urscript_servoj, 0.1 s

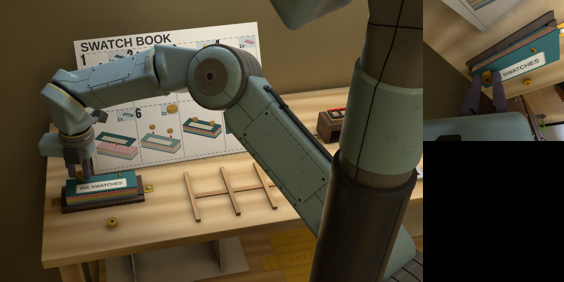R joints -24 59 36 65 -56 78 -123, 555 428 64, 0 0 -100, -33 -95 0, 20. Torso joints 426. Base. Camera -272 338 763, 77 -17 -62, -22 -98 0
servoj([-0.4210, 1.0307, 0.6365, 1.1344, -0.9765, 1.3554, -2.1398])
rq_move(182)
set_torso([0.426])
set_base([0.000, 0.000, 0.0000])

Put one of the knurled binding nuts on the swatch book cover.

servoj([-0.4210, 1.0370, 0.6350, 1.1381, -0.9764, 1.3437, -2.1327])
rq_move(217)
